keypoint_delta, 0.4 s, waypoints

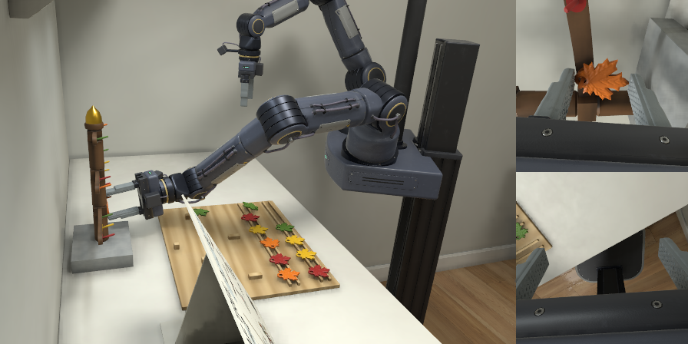R -16 305 1449, 0 100 0, 12 0 99, 110. L -328 492 1013, -88 12 -47, 12 99 4, 53. Base. Camera 591, 2 36 93, 100 -6 0

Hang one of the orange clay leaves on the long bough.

R500500500499500500499500500 L500500500501513501498488500 B501500500
